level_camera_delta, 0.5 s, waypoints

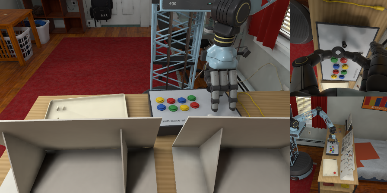R 248 437 644, 0 100 0, 10 0 -99, 30, tips 0 -29 158, 30 101 174, 0 24 161, -30 101 173. Camera 537, 0 59 81, 100 0 0

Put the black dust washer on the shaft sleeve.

R505499496500458500485t500503499i500500500m500495498r500500500
